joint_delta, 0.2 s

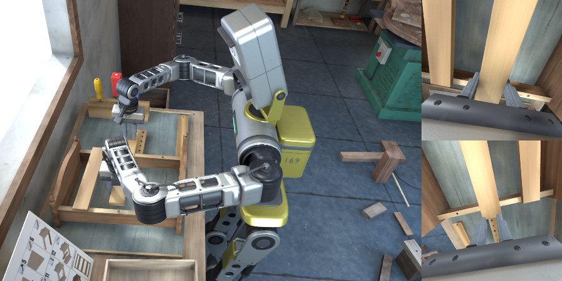R joints 74 42 -73 97 79 -97 -35, 464 -186 205, 0 1 -100, 100 -2 0, 22. L joints 85 18 -99 84 86 -79 -24, 468 42 148, 1 0 -100, -100 2 -1, 50. Torso joints 468. Base. Camera 285 884 1166, -9 -74 -67, -99 2 11

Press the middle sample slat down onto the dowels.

R499501501500500501499500 L500502501501501501499490
